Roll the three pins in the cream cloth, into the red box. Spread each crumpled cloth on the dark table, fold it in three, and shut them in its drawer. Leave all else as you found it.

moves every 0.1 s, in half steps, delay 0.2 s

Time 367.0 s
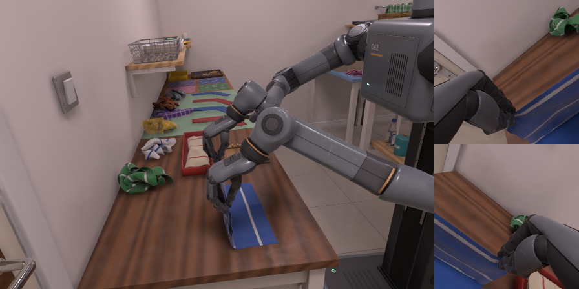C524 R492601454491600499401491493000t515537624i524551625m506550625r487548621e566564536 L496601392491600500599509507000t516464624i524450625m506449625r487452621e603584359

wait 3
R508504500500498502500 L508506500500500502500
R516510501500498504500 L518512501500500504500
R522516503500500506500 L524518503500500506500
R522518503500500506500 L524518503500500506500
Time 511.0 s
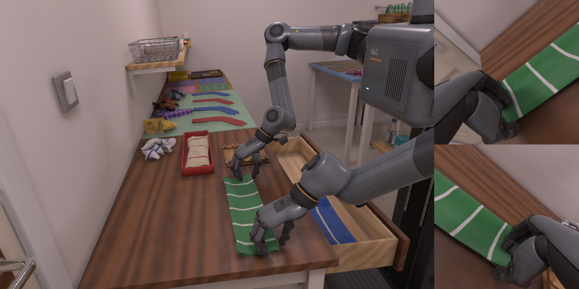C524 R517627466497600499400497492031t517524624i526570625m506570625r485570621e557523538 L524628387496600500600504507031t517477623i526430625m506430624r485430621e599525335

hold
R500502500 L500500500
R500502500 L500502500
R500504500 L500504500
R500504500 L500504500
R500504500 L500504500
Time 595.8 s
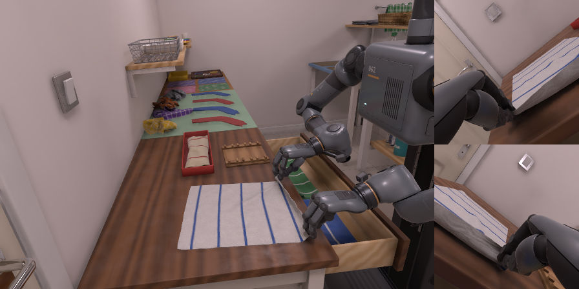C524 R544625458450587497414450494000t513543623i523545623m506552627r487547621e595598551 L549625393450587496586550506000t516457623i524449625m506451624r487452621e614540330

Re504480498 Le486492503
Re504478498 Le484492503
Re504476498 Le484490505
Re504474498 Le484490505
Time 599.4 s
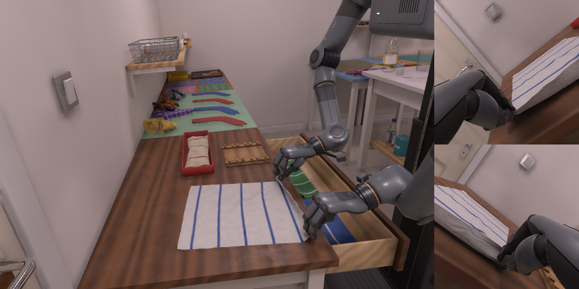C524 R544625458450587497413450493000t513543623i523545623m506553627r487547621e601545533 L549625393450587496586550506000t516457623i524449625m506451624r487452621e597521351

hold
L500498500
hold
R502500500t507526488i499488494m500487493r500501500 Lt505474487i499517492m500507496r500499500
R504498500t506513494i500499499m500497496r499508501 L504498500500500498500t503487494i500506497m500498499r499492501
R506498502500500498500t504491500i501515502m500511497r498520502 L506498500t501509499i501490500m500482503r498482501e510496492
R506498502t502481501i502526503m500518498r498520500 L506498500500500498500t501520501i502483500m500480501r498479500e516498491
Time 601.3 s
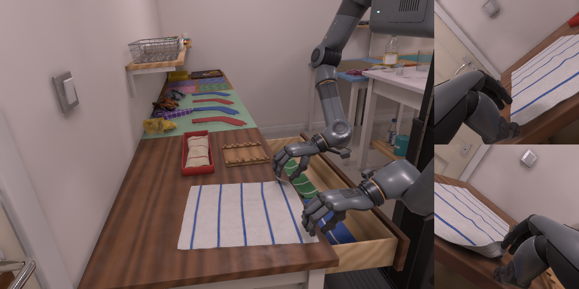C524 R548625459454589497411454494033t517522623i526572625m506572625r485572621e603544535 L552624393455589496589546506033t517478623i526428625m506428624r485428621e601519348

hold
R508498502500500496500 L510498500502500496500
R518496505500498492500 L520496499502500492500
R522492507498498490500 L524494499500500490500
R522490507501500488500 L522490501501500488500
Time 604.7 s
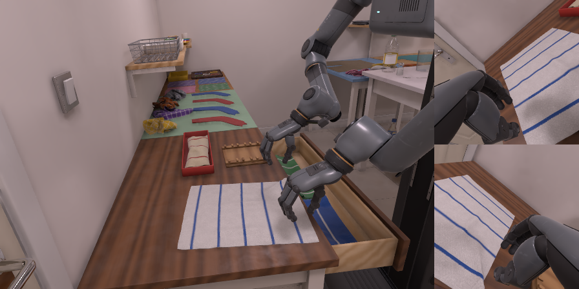C524 R541610458491600500400491498033t517522624i526572625m506572625r485572621e595538542 L542610393492600500600508502033t517478623i526428625m506428624r485428621e596498339

R470518497500504494500 L458518500500504494500e471506521
R468520499500504494500 L458520500500502494500e473508521
R470522497500504494500 L462522500498502496500
R474524497500502494500 L468524499498504496500
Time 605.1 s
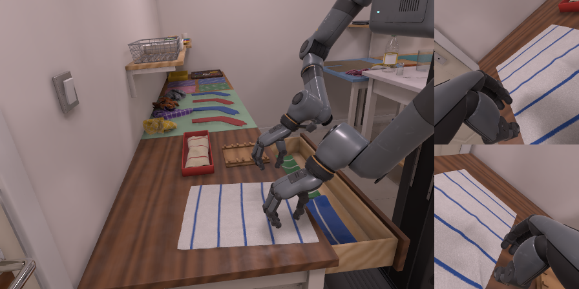C524 R534614457497600500400497502033t517522624i526572625m506572625r485572621e592538537 L532614393497600501600503498033t517478623i526428625m506428624r485428621e591500343

R480524497 L476524499
R486524499e491498484 L484524499
R492528498500502500500 L492528500
R494530500 L494530500
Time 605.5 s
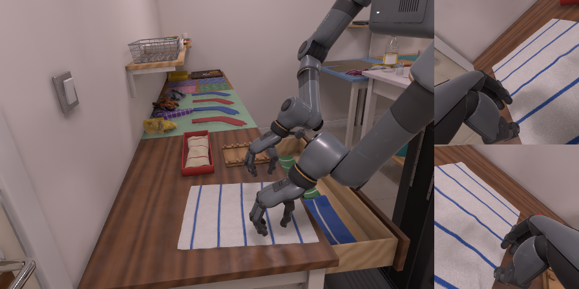C524 R528618456501600500400501503033t517522624i526572625m506572625r485572621e589539532 L525619393500600500600500496033t517478623i526428625m506428624r485428621e587503347

R496528500 L496528500
R498524502 L498526500
R500516500 L500516500
hold
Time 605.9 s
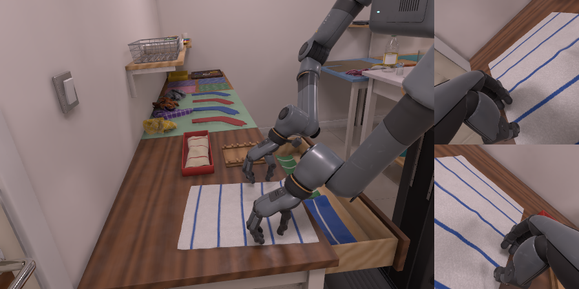C524 R526625456501600500400501504033t517522624i526572625m506572625r485572621e589539529 L523626393500600500600500496033t517478623i526428625m506428624r485428621e587509350

L500498500
hold
hold
hold
L500502500
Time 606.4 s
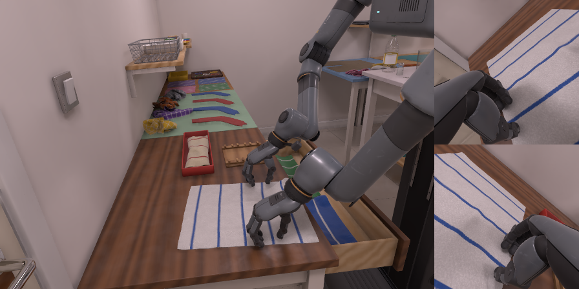C524 R526627456501600500400501504033t517522624i526572625m506572625r485572621e589540528 L523628393500600500600500497033t517478623i526428625m506428624r485428621e587511351

R500504500 L500504500
R500506500 L500504500
R502506500 L500504500
R502506500 L500506500
R500506500 L500506500
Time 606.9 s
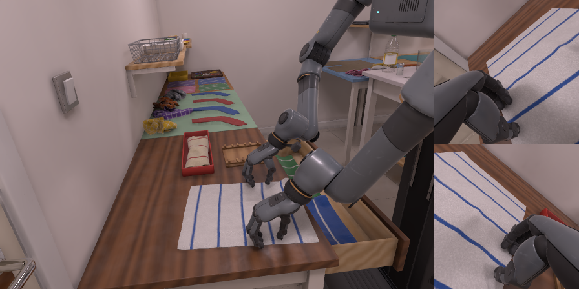C524 R526628456501600500400501504033t517522624i526572625m506572625r485572621e589540527 L523628393500600500600500497033t517478623i526428625m506428624r485428621e587511351

R500508500 L502506500
hold
hold
hold
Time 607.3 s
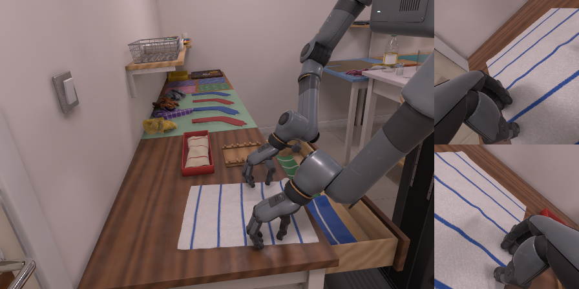C524 R526629456500600500400500504033t517522624i526571625m506571624r485572621e590540527 L523629393499600500600501497033t517478623i526429625m506428624r485428621e588512352

hold
R502506500 Lm500501501
Lt500500501
Ri500501499 L502508500i500499500
L502508500
hold
Rt500499500 Lm500499500
Rt500504500i500497500m500495500r500494500 Lt500493500i500505500m500506500r500505500
R500506500i500497501 Lm500505500
Rt500504500r500494500 L502506498t500493499i500505500m500505500r500505500
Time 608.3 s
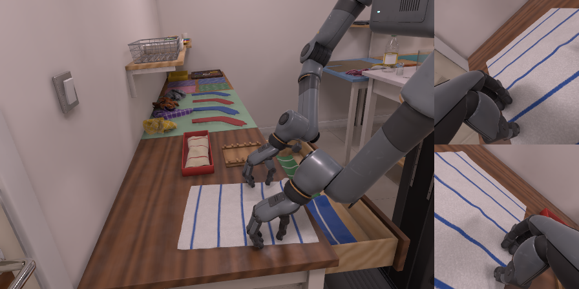C524 R526629456500600500400500504033t517523623i526572624m506572624r485572621e590540527 L523629393500600500600500497033t517478624i526428625m506429625r485428621e587512352

Rt500504500i500496500m500496500r501494500 L500506498t501492499i500505500m500505500r500505500
R498508502t500504500i500495500m500495500r501494500 Li500505500m500505500r500505500
R500508502t500504500i500495500r501494500 Lt500495500i500505500m500505500r500505500
Rt501505500i500495500m500495500r501494500 Lt500496500i500505500m500505500r500505500
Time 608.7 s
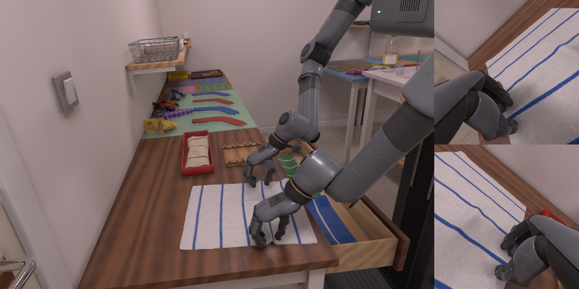C524 R526629456500600500400500504025t517526623i526569625m506566624r486564621e590540527 L523629393500600500600500497020t516472624i525434625m506435625r486434621e587512352

Rt500505500i500495500m500495500r501494500 Lt500496500i500505500m500505500r500505500
R500506502t500505500i500495500m500495500r501494500 Lt500495500i500505500m500505500r500505500
Rt500505500i500495500m500495500r501494499 L500508500t500495500i499505500m500505500r500505500
Rt500506500i499495500m500495500r501494499 Lt500495500i499506500m500505500r500505500
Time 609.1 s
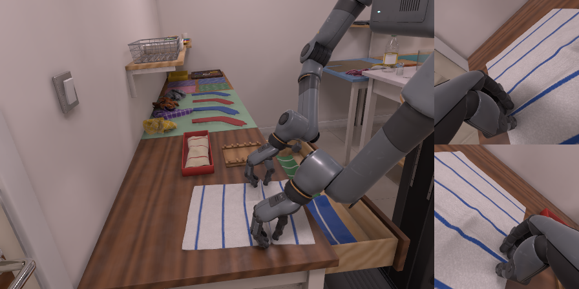C524 R526629456500600500400500504016t517530624i525563625m506560624r487556621e590540527 L523629393500600500600500497009t516467624i525440625m506442625r486441621e588512352

R500508502t500506500i499495500m500495500r500495500 Lt501494500i499506500m500505500r500505500
Rt500506500i499494500m500495500 L500506498t501493500i499506500m500505500r500506500
Rt501507500i499494500m500495500 Lt501496499m500501499r500505500
Rt501507499i499494499m500495500 L500508498t502485495i499509497m500505498
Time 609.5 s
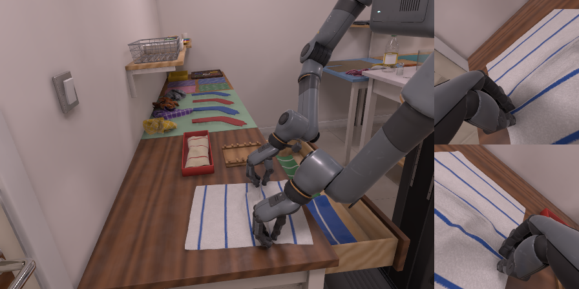C524 R526628456501600500400501504004t516535624i524557625m506554625r487549621e590540527 L523629393500600500600500497000t516463624i524446625m506447625r487447621e588512352

Rt501506499i500496499m500498500 Lt503475490i499514494m500508496
R500508502t502516495i499491497m500495498 Lt504468486i499518492m500510495
R500506502t503526490i499486494m500492496
Rt504532486i499482492m500490494 L500506498
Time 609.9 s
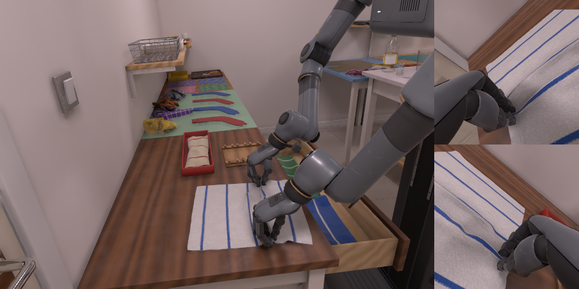C524 R526628456500600500400500504000t516536625i524553625m506551626r487547621e590540527 L523629393500600500600500497000t516462625i524448625m506449625r487452621e588512352

R500508502
Rm500490495
hold
Rm500489495
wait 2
R500506502 L500508498
hold
L500506498
R498508502
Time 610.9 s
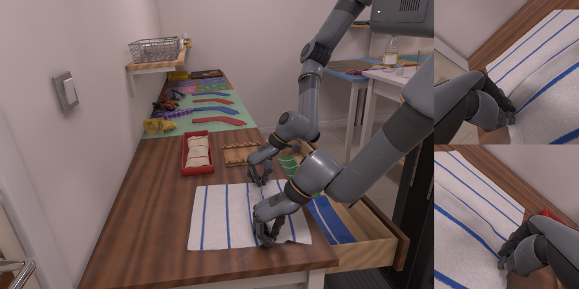C524 R526628456500600500400500504000t516537625i524551625m506552626r487547621e590540527 L523629393500600500600500497000t516462624i524448625m506449625r487452621e588512352

hold
R500508502
hold
R500506502
hold
R500508502 L500508498
hold
L500506498
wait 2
R498498502 L502498498
R498490502500500500500 L502488498
R498480502 L500478500500500502500
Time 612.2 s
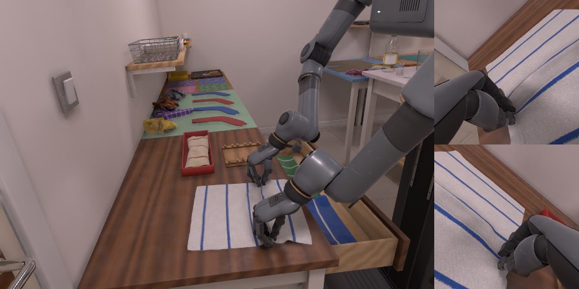C524 R526628456500600500400500504000t516537625i524551625m506552626r487547621e590541527 L523629393500600500600500496000t516462624i524448625m506449625r487452621e588512352

R500476502500500502500 L502474500
R502474502500498504500 L502472500500500502500
R502472500 L502470500500500502500
R498472500500500502500 L504470500502500502500
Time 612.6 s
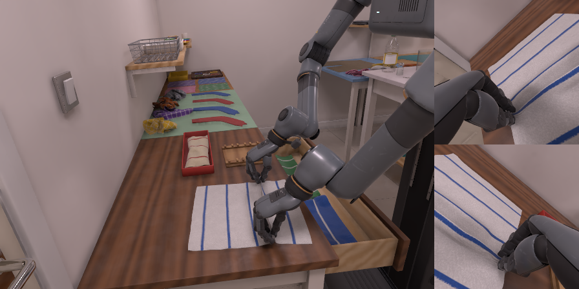C524 R526625456500600500400500504000t516537625i524551625m506553626r487547621e590540529 L523625393499600500600501496000t516462624i524448625m506449625r487452621e588509349

R498472500500500504500 L504472502502500502500
R500470502 L502470500500500504500e498476490
R502468504500498502500 L504466502
R502466504500498504500e493488520 L506466502500498502500
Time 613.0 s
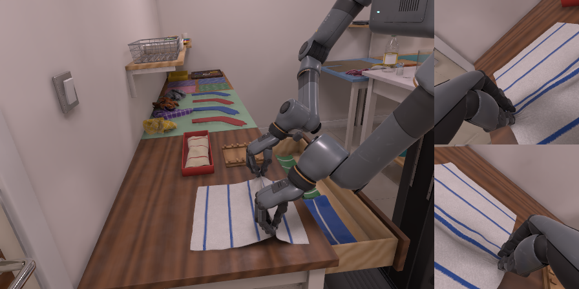C524 R526619456498600500400498503000t516537625i524551625m506553626r487547621e590539532 L524619393498600501600502497000t516462624i524448625m506449625r487452621e589504346

R502466504 L508466504500498504500
R504464504500498504500 L508464504500498504500
R504464504 L508464504500498504500
R506464506500498504500 L510462506500498504500
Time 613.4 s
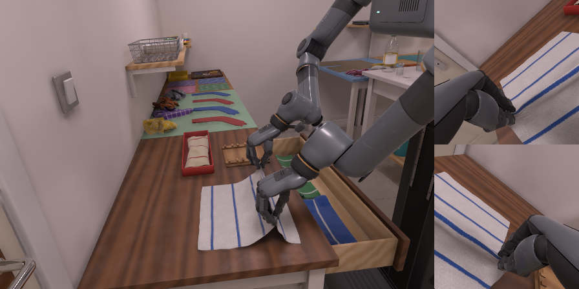C524 R526611457495600500400495502000t516537625i524551625m506553626r487547621e589537536 L525611394495600500600505497000t516462624i524448625m506449625r487452621e590499344

R506462506500498504500 L512462507500498504500
R506462508500498504500 L512462509500496502500
R506464508502498504500e497486520 L512464509500496502500e504478492
R508464506502496504500e495486520 L512464509500498504500e504478492
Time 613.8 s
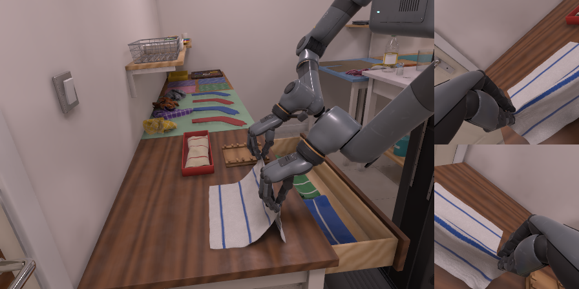C524 R527603458492600499400492500000t516537625i524551625m506553626r487547621e590535540 L527603395491600500600509499000t516462624i524448625m506449625r487452621e592495341

R508464506 L514466509500498504500e508480490
R508464508500498502500 L516466507500496504500e510482490
R510464508500498504500 L516464509500498504500
R514466509500496504500 L518464509500498504500
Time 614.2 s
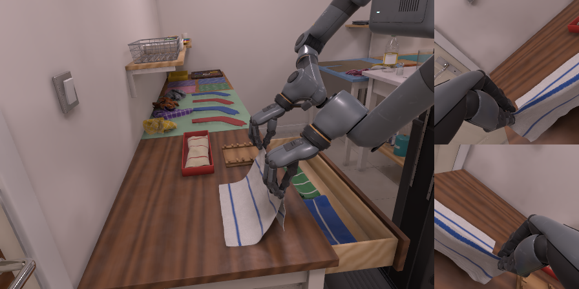C524 R529595460489599500401489498000t516537625i524551625m506553626r487547621e589533544 L530595396489599500599511501000t515462624i524448625m506449625r487452621e594490339

R514466511500496504500 L520464511500496504500
R516464511500498504500 L522464511500496504500
R518464511500498504500 L523466513500498504500
R520466511500498504500 L526466511500498504500
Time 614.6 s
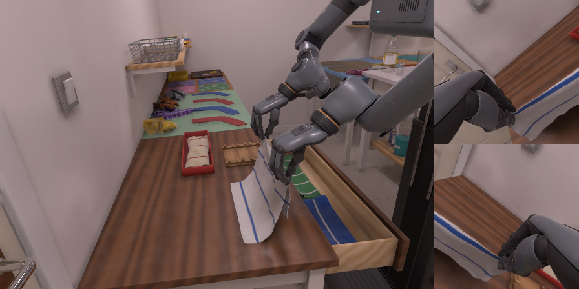C524 R531588462486599499401486496000t516537625i524551625m506553626r487547621e591530549 L533587398486599499599514504000t515462624i524448625m506449625r487452621e596487337

R520468511500498504500 L526468511500498504500
R522470511500496504500e505486522 L526470511500498504500
R524474511500496504500e505486520 L527474513500498504500e506490496
R522478511500498504500 L528478511500498504500
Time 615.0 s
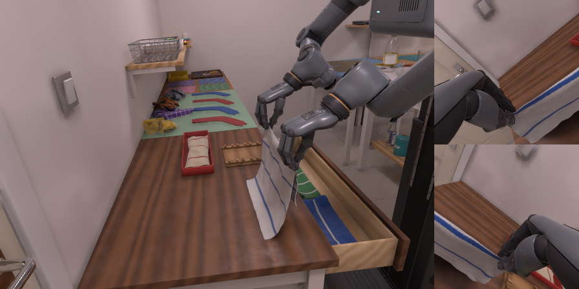C524 R535580464483599499402483494000t516537625i524551625m506553626r487547621e593528553 L539580401483599499598517505000t515462624i524448625m506449625r487452621e600484335

R524482511500500504500 L526482511500498504500
R524486509 L528486509
R526488509500500502500 L530488509500500502500
R526490509500500502500 L530490509500500504500
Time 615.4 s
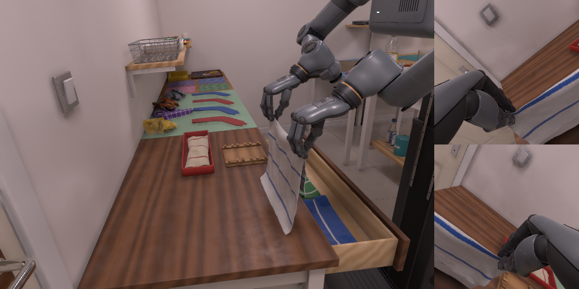C524 R540575467480598498402480493000t515537625i524551625m506553626r487547621e595526558 L544575403480598499598520507000t515462624i524448625m506449625r487452621e601483334

R528490509500500504500 L530492509
R530492509 L528492509500500502500
R530492509500500502500e511494513 L528492507
R530492507500500502500e512494511 L530494509500500502500
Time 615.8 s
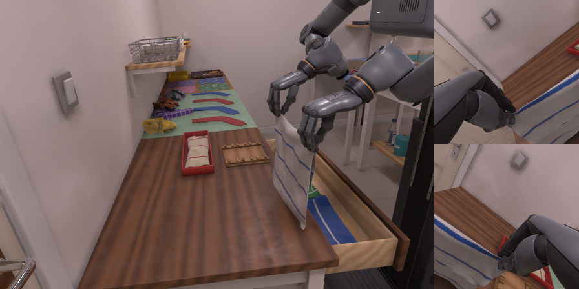C524 R545573469478598498403478493000t515537625i524551625m506553626r487547621e598526560 L551573405478598499597522507000t515461624i524448625m506449625r487452621e604484333

R528494507500500502500e514496511 L528494507
R530498507500500502500e516498509 L528496507500500502500
R528498507500500502500 L528496507500500502500
R526498507500500502500 L526496507500500502500
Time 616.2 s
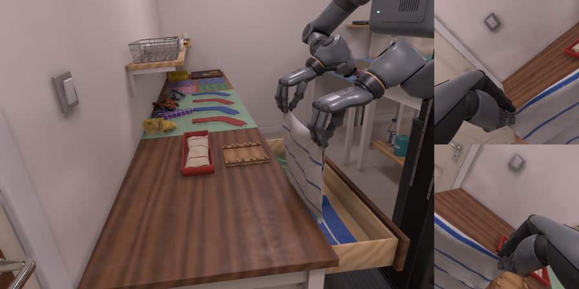C524 R552571470477597498403477493000t515537625i524551625m506553626r487547621e601525563 L557571407476597498597524507000t515461624i524448625m506449625r487452621e605485333

R524498507 L522498507500500502500
R514500503 L514500505
R504500500
R500500500
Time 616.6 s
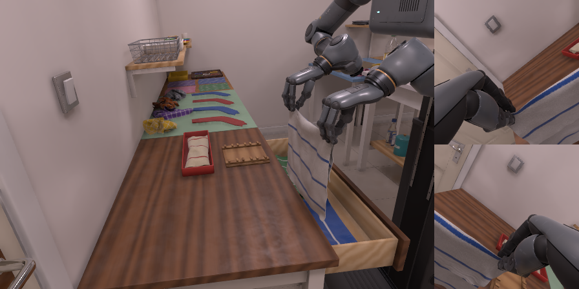C524 R557571472475597498403475493000t515537625i524551625m506553626r487547621e605524565 L562570408475597498597525507000t515461624i524448625m506449625r487452621e606487332

hold
hold
hold
hold
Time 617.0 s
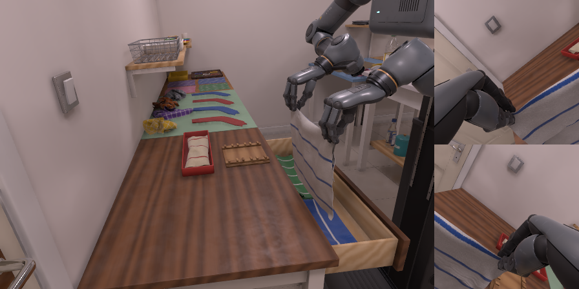C524 R558571472475597498403475493000t515537625i524551625m506553626r487547621e605524565 L563570409475597498596525507000t515461624i524448625m506449625r487452621e606487332

hold
hold
hold
hold
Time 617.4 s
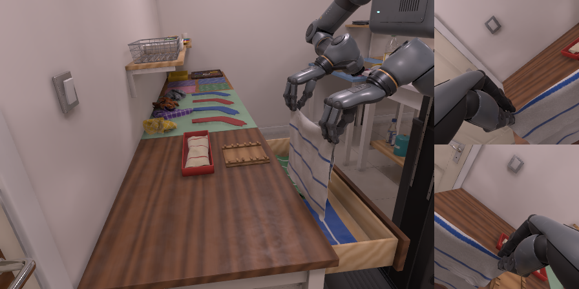C524 R558571472475597498403475493000t515537625i524551625m506553626r487547621e605524565 L563570409475597498596525507000t515461624i524448625m506449625r487452621e606487332

hold
hold
hold
hold
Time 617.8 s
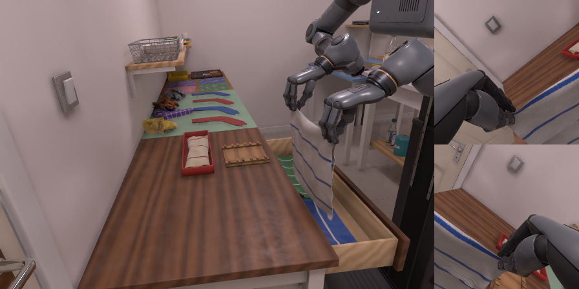C524 R558571472475597498403475493000t515537625i524551625m506553626r487547621e605524565 L563570409475597498596525507000t515461624i524448625m506449625r487452621e606487332

hold
hold
hold
hold
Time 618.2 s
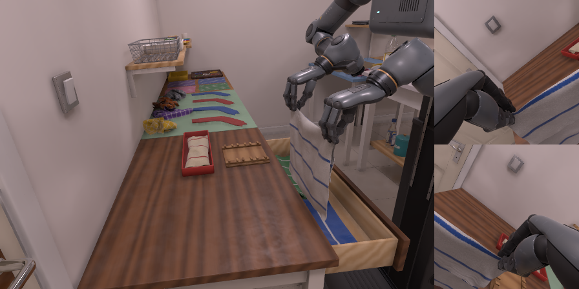C524 R558571472475597498403475493000t515537625i524551625m506553626r487547621e605524565 L563570409475597498596525507000t515461624i524448625m506449625r487452621e606487332

hold
hold
hold
hold
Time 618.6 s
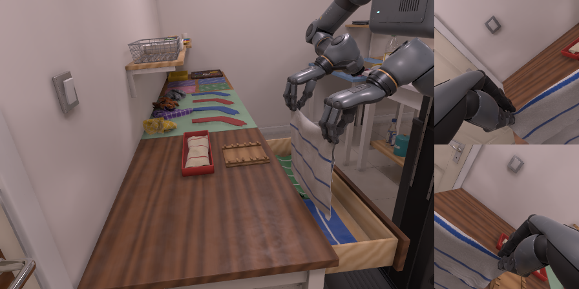C524 R558571472475597498403475493000t515537625i524551625m506553626r487547621e605524565 L563570409475597498596525507000t515461624i524448625m506449625r487452621e606487332

hold
hold
hold
hold
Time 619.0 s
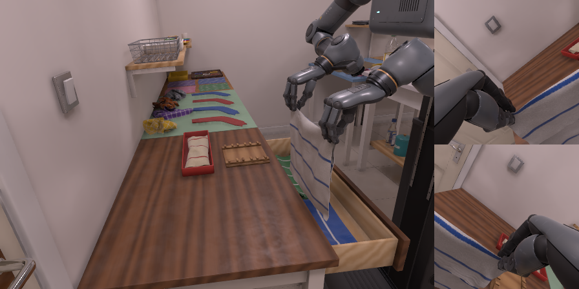C524 R558571472475597498403475493000t515537625i524551625m506553626r487547621e605524565 L563570409475597498596525507000t515461624i524448625m506449625r487452621e606487332

R504504500500500502500 L504506500
R508510500 L506512500e492506504
R508514498 L508514500
R506514498 L506514500
R504514500500500502500 L504516500
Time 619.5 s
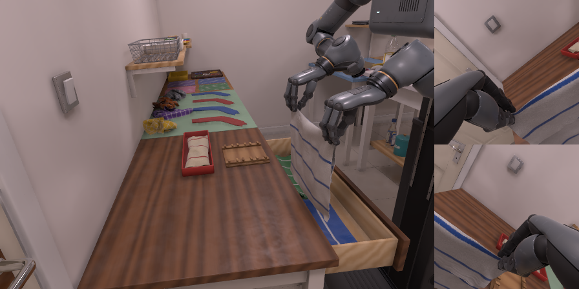C524 R559572472474597498404474493000t515537625i524551625m506553626r487547621e606525565 L563572409475597498596525507000t515461624i524448625m506449625r487452621e606488333

R504516500 L502516500
R500518500 L498518500500500502500
R496520500 L496520500
R494518500e494498496 L494518500
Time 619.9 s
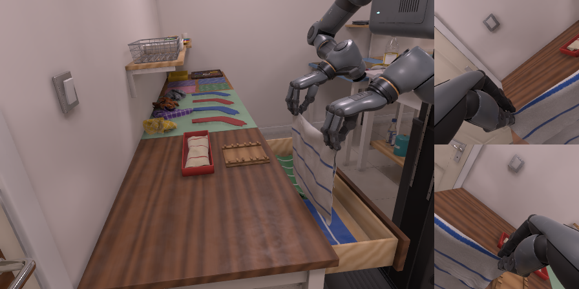C524 R560575472474596498404474493000t515537625i524551625m506553626r487547621e607526564 L564575409475597498596526507000t515461624i524448625m506449625r487452621e605490333

R490516500 L492516500
R486514499 L486514499
R484510499 L484510499
R480506499 L480506497
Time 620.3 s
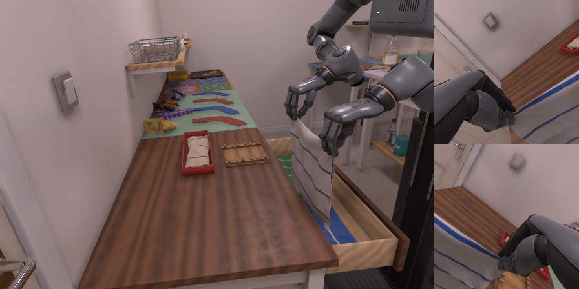C524 R559578472474596498404473493000t515537625i524551625m506553626r487547621e606526563 L563578409474596498596526507000t515461624i524448625m506449625r487452621e603493334

R476506499 L478506497
R476508499 L476508499
R480510497 L478510499
R482512499 L480512499
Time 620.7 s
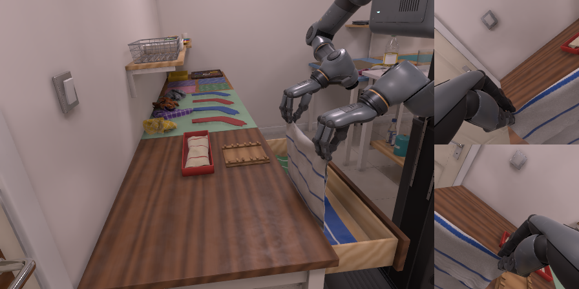C524 R554581472474596498404474493000t515537625i524551625m506553626r487547621e605526563 L559581408474596498596526507000t515461624i524448625m506449625r487452621e602493335

R482514499 L482514497500500498500e486500507
R482514499500500498500 L484514499
R482516499 L482516499
R482518499500500498500 L482518499500500498500
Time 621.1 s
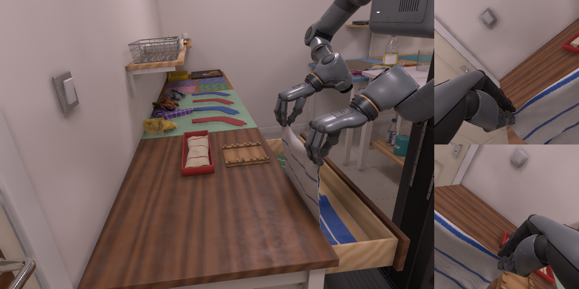C524 R550584471474596498404474493000t515537625i524551625m506553626r487547621e603527561 L554584408474597498596526507000t515461624i524448625m506449625r487452621e600494336

R484520499500500498500e486498493 L484518497
R484518497500500498500e486498493 L484518499500500498500
R484516497500500498500 L484518499500500498500
R482516499500500498500 L482516499500500498500
